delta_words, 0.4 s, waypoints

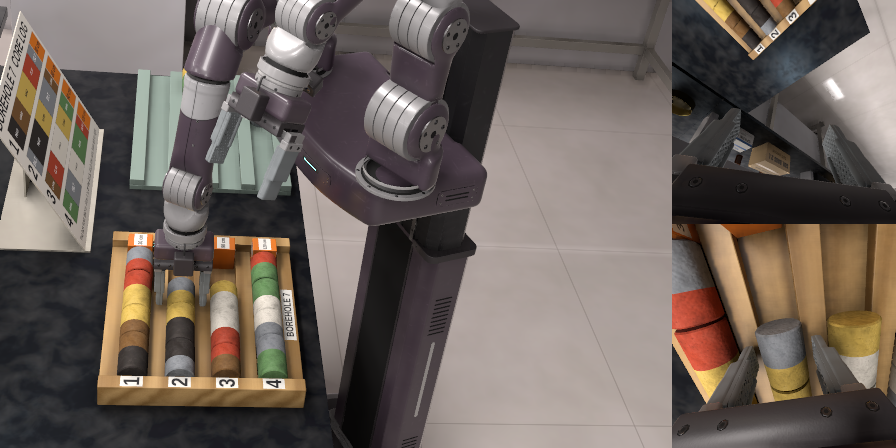R -113 1188 1400, 0 100 0, 99 0 10, 61. L -24 786 1189, -28 92 -28, 71 0 -71, 94. Base. Camera 2080, 7 58 81, 99 -13 0

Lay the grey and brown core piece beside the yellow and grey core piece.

R left 11 up 51 away 38 ccw 1 L away 1 tipaway 0 B500499500
